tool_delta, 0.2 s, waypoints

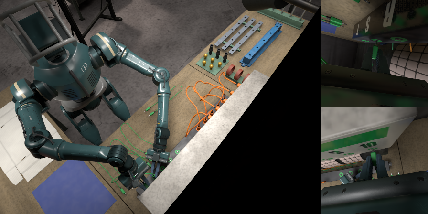R -139 865 137, 35 87 -34, -69 -1 -72, 11. L -129 1052 220, -24 47 -85, 96 -1 -27, 11. Base. Camera 1134, -8 86 50, 100 9 0

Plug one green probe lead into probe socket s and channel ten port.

R518501511500504500489 L524500513501504499489 B500500500
